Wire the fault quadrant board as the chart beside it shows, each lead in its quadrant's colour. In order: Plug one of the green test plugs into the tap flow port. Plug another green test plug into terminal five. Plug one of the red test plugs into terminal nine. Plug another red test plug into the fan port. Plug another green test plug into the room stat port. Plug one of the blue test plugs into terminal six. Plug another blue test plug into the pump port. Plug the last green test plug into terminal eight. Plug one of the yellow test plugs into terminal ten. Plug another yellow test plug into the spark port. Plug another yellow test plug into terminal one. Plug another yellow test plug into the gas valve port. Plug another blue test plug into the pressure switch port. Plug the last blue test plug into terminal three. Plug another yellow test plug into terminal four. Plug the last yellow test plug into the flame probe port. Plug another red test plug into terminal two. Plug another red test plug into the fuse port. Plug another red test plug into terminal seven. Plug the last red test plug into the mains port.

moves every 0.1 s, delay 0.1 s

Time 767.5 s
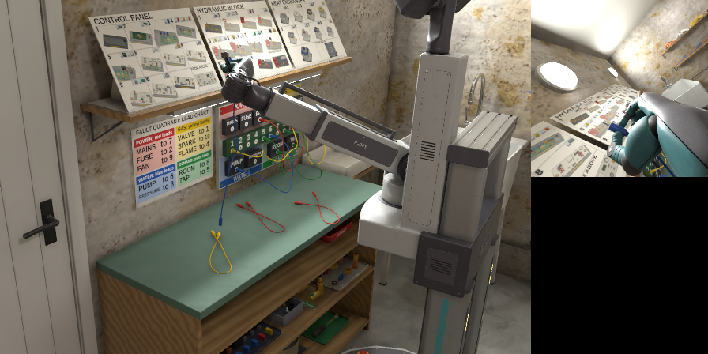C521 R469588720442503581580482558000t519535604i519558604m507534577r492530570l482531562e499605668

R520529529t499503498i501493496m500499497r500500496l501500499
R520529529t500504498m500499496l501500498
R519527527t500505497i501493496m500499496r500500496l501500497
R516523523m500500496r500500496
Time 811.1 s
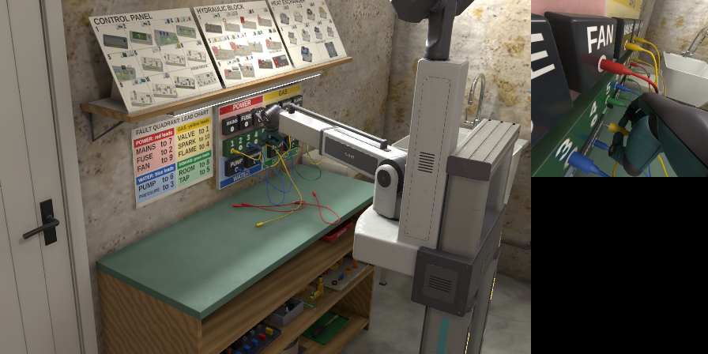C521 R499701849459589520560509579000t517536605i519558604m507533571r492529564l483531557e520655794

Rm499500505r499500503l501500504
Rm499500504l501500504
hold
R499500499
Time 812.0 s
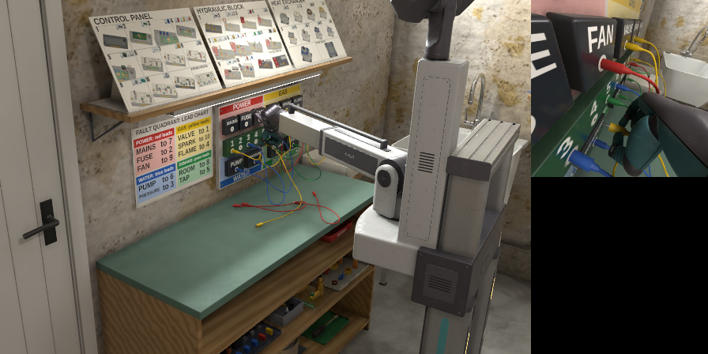C521 R499700848459589520560509580000t517536605i519559604m506533577r492530570l483531562e520655793

R493501506
R495500504
R496499503
R496500502
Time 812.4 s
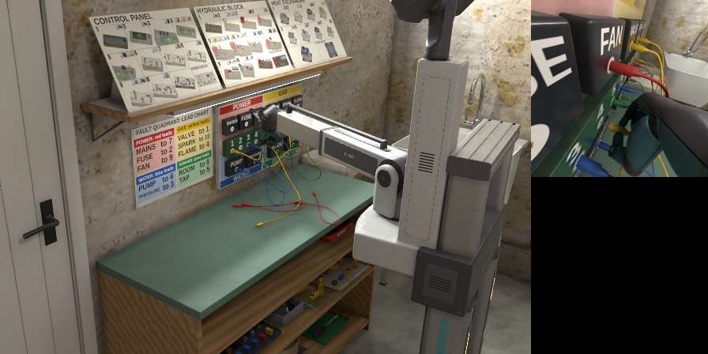C521 R497701850459589520560509580000t517536605i519559604m506533577r492530570l483531562e517655795

R497500501
hold
hold
hold
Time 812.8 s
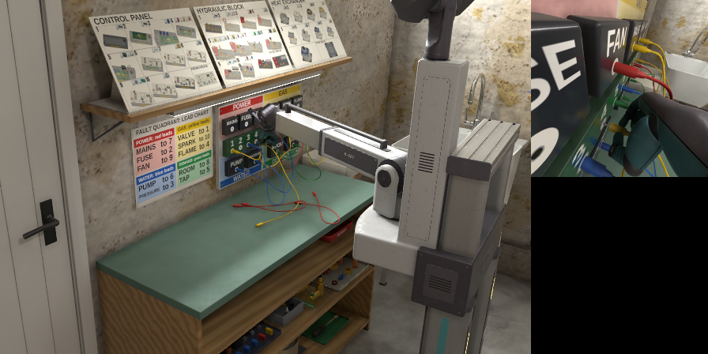C521 R496701851459589520560509580000t517536605i519559604m506533577r492530570l483531562e516655796

R497499502t501506497i501494497m500500501r500499499
R495498502t501509495i502491495m500500499r500499497l501500500
R493498503t502511494i502489494m500499496r500499496l501500498
R492499503t502513493i502488492l501500497
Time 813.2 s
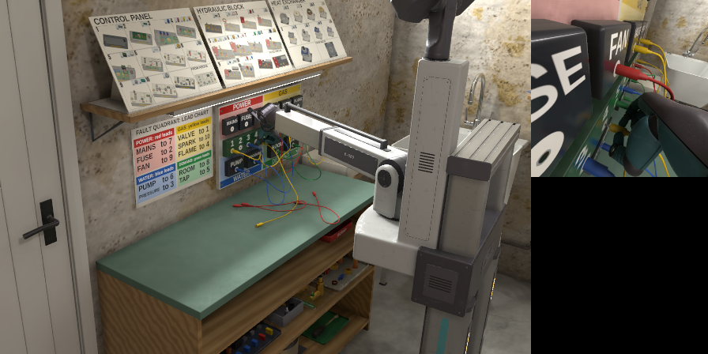C521 R495700851459589521560509579000t517536604i519558604m507533577r492529569l483530562e516655796

R491500504t503514492i503486491m500499496r500499496
R491501504t503516491i503485490m500500496r500500496l501501498
R491501504t504517489i500485490
R491501503t506519487i503484489
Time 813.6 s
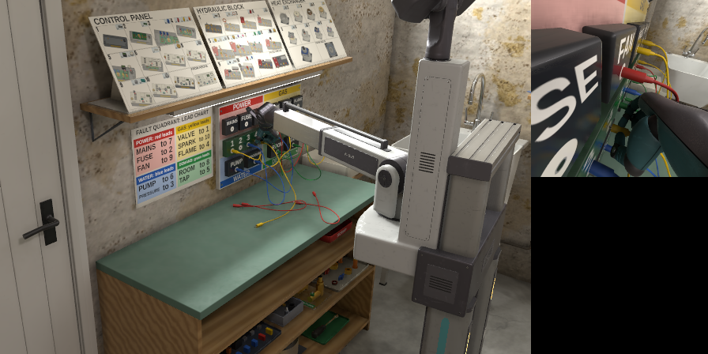C521 R493700852459589521560509579000t515537604i519557602m507533571r493529565l483531558e514655798

Rr499500498
hold
hold
R498501500t505517489i503485491
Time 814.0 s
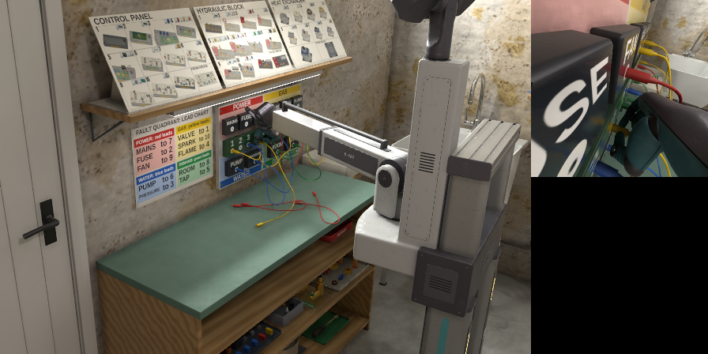C521 R492700853459589521560509579000t516537604i519557602m507533570r492529564l483531557e513655798

R499501498t502508495i501493496r500500499l501500500
R499501498t499500500i500500499r501500500l501500500
Rt499499500i500500499r501500500l500500501
Ri500500499r499500500l500500501
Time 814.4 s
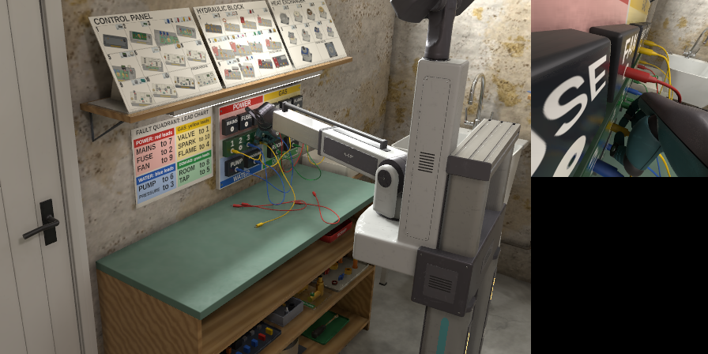C521 R492700852459589521560509580000t516537605i519559603m507533570r493529564l483531557e513655797

Rt500498500i500499500r499500500
Rt500497500i500501500
Rt500494500i499504501m500500503r500500502l500500502
Rt501495501i499506502m500502505r500499505
Rt502497499i499506502m500502508r499501509l500500505
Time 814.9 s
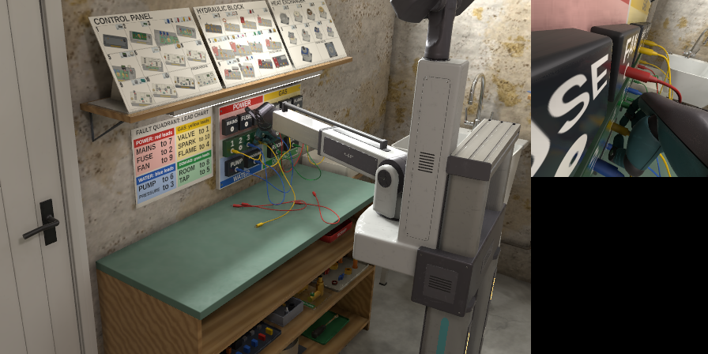C521 R492700852459589520560509580001t515532604i518563603m507533572r492529566l482531558e513655797

R500500500m500502511r499502508l500501509
R500499500t502497500r499502507l500501509
R501496499t500493500i499503500m500501504r500502505l500501507
R504492497t500488502i499506500m500501503l500501502
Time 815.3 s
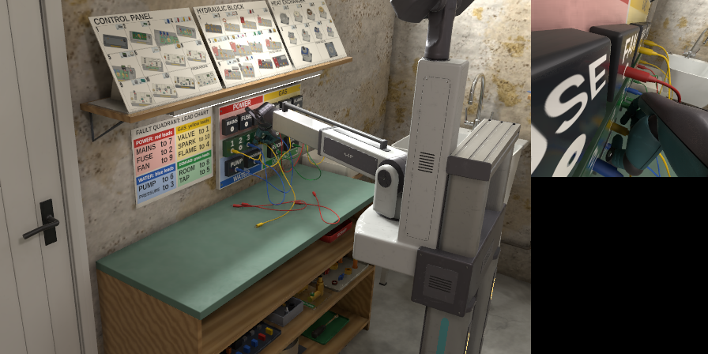C521 R492700852459589520560509580006t518530604i518568605m507535583r491531576l482532567e513655797

R511488493t499487503i499507500m500501503l500501502
R517485488501500500500t499493501l500501502
R522484481502499501500t499500500m499501502l500500502
R524485472504497501500
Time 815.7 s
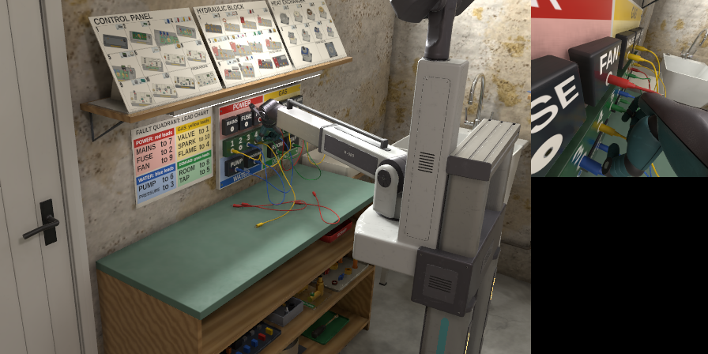C521 R498694848459589521560509580022t517518606i517575605m507536586r492532578l482532570e517651794

R523488462506494502500t500502499
R519495455506490502500
R513504453504486500500
R507512455503483499500
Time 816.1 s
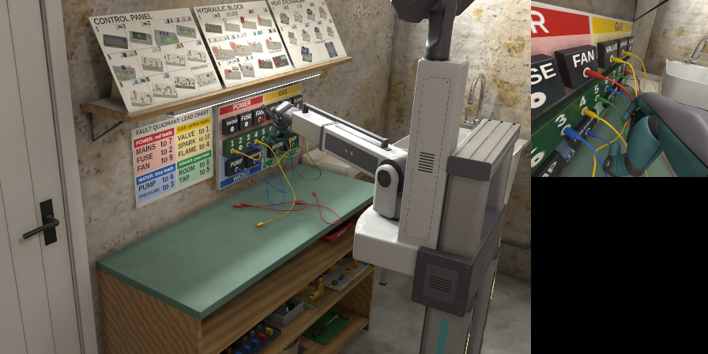C521 R507690832454586523550503586020t517521605i517575605m506536586r492532578l482532570e531649776

R502517459501481498500
R499520462500481497500
R497523465499481497500
R496524468499480498500
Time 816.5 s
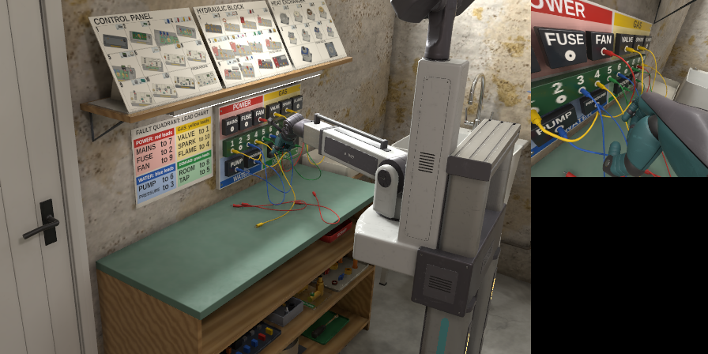C521 R507698814452587513526500597020t517521605i517575605m506536586r492532578l482532570e541655761

R496524470499480498500
R495525471499481498500
R495527471499480498500
R495527472499480498500
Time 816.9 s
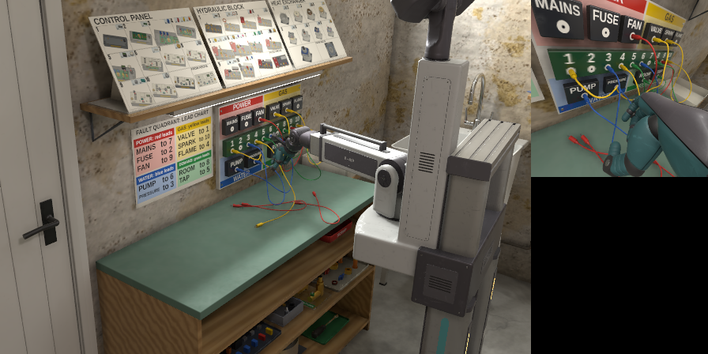C521 R506708800454589499497500600020t517521605i517575605m506536586r492532578l482532570e546663753

R495527473499481499500
R494529474499481500500
R495530475499480500500
R495532474499480500500
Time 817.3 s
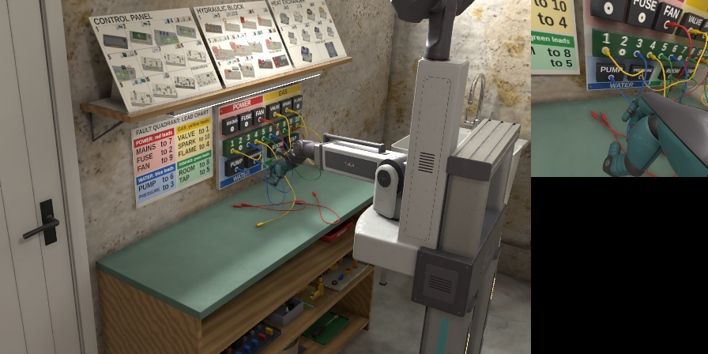C521 R504720788457589487470500595020t517521605i517575605m506536586r492532578l482532570e550672749

R495533474498480501500
R495535475497480502500
R495536477497481502500
R496536480497482502500
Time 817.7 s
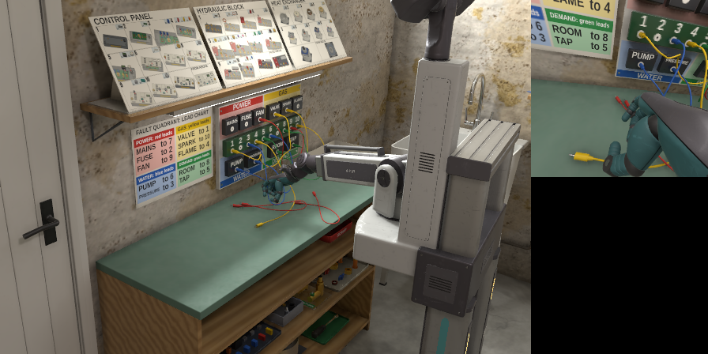C521 R502734776462588473444501583020t517521605i517575605m506536586r492532578l482532570e553683748

R497530485497486502500
R497523491497490501500
R498512496498495500500
R499505500499498500500
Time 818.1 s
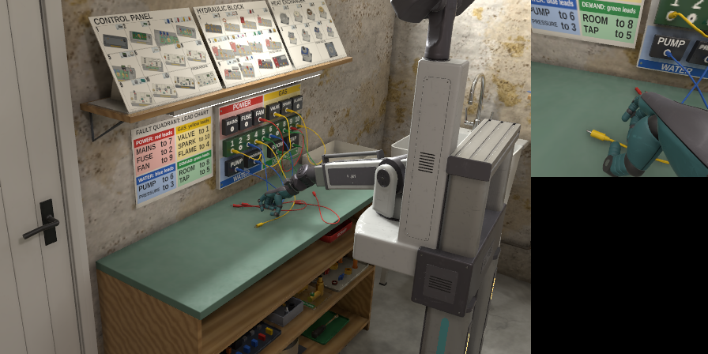C521 R501745769466587464430502572020t517521605i517575605m506536586r492532578l482532570e553694750

hold
hold
R495507495t500502499i500498500
R490514490t501504499i501495500
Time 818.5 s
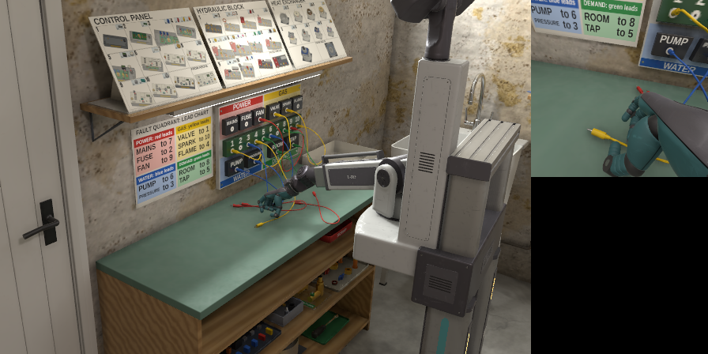C521 R501746769466586463430502571020t517521605i517575605m506536586r492532578l482532570e553695751

R487518488t501505499
R487517488t501504500i501495500
R490514491t500503500i500495500
R493511493t500502500i500495500
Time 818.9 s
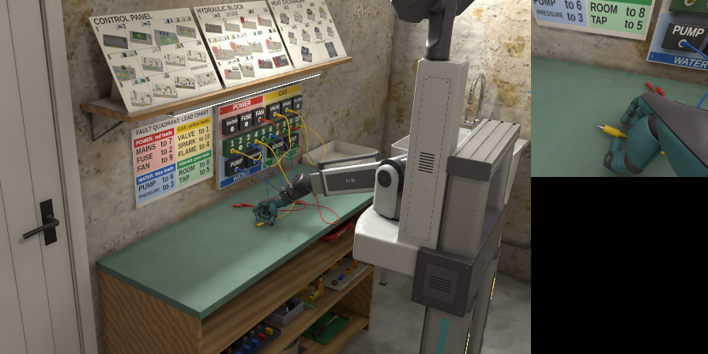C521 R496753764466586463430503571013t517526604i518570605m506536586r492532578l482532570e549700747

R496509497t500502500i500495500
R498508500t500503500i500495499
R499507500t500503500i500495500
R500507500t500503500i500496500
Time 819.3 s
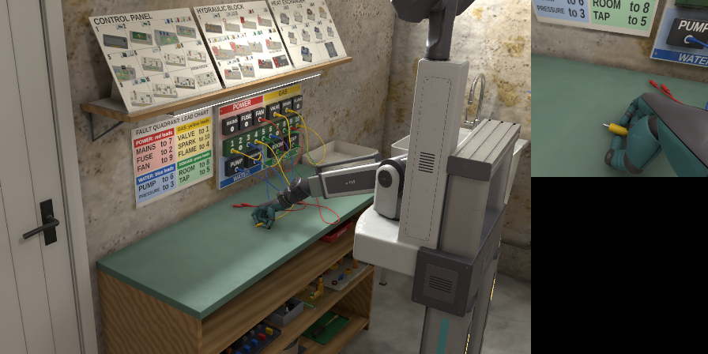C521 R495756763465586463430502571006t518529604i518563604m506536586r492532578l482532570e547703746

Rt499503500i500497500
Rt499504500i500497500
R499504500t499504501
R499503500t498505501i500497501
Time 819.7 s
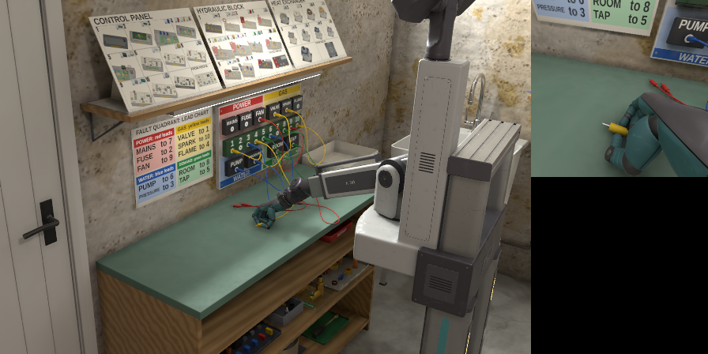C521 R495756763466587464430502571001t519532603i519559603m506536586r491532578l482532570e547704746

Ri500501502
R499503500t499507498i501495498m500499499r500499498l501500499
Rt500514493i502488492m501498496r500499496l501499497
Rt501519488i504482487l502499496
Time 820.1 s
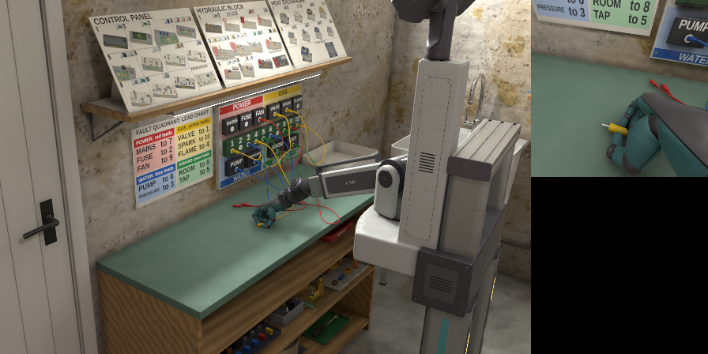C521 R495756763466587463430503571000t519534604i519558603m506536586r492531578l482532570e547703746

R499502500t501517490i503484489m501498496r500499496l502499496
R499494500499501500500t500514493i500488493m500498496r500499496l502500496
R500485501t500511494i502490495m500498496r500499496l501499496
R503474504500502501500t500509495i502493496m500499496r500499496l501499496
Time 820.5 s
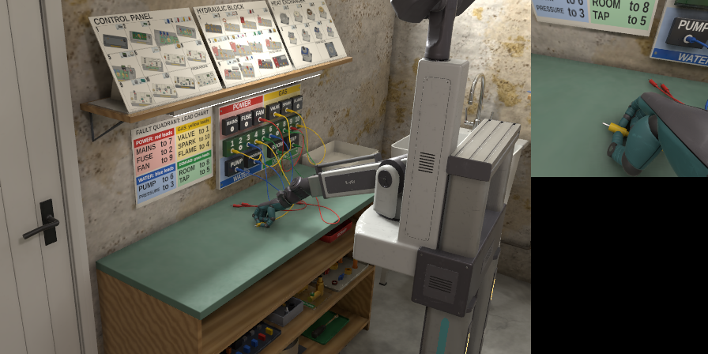C521 R495754763466586463430503572000t519536605i520557603m507533581r492530573l484531564e547703746

R505467506500502501500t500504497i501496498m500499496r500499496l500499496
R507460509499503502500t500502497i501497498m500499496r500499496
R509457511499503502500t500503497i500496497m500499496r500499496l500501499
R509455512499503502500i500494497m500500497r500499496l500501499
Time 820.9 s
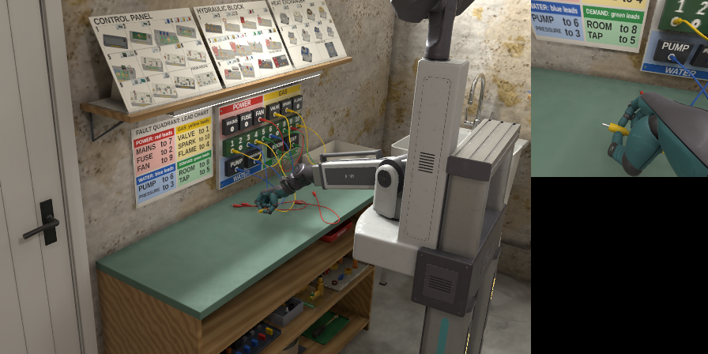C521 R498739766463585464433502574000t518536604i519558604m507532576r492529569l483530560e550692746

R510454513499503501500m500500497r500500496
R512454514499503501500t500504497m500500497l500501499
R513453514499502502500i502493496r500500497l501500499
R515452515499503502500m500501498r500500497
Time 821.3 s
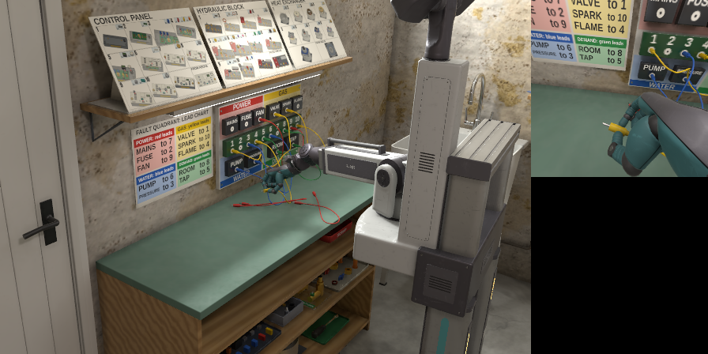C521 R503719771460584465436502577000t519536604i519558604m507532572r492529566l483531558e555676748

R515452515499503502500r500500497
R516453516499503502500
R518454516498503502500i500493496m500500499
R521454515498503502500
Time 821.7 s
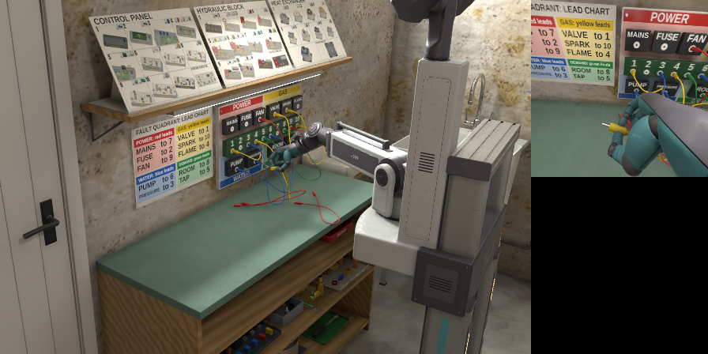C521 R509699777456583466440501580000t519536604i520558604m507533570r492528565l483531557e561661751

R524456514499503502500
R527458514499503502500
R530459514499503502500
R531460514499503501500
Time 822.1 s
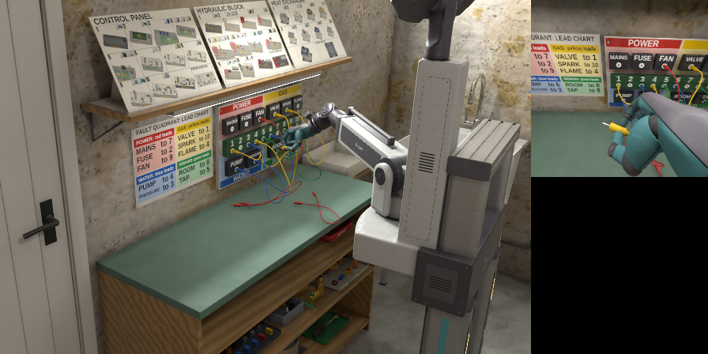C521 R520680783452581467444500583000t519536604i519558604m507533570r492528565l483531557e570646755

R532461514499503501500
R534464516498503502500
R536467517498502502500
R538471518499502502500
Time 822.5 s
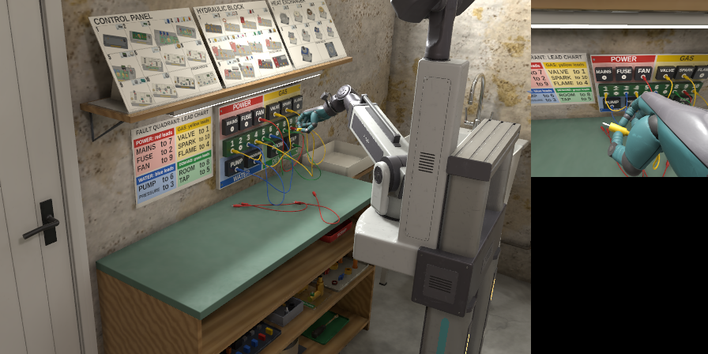C521 R535664789448579468448500585000t519536604i519558604m507533570r492528565l483531557e582633759

R541474519499503501500
R540477519499503501500
R535480518499502501500
R521488511499501501500
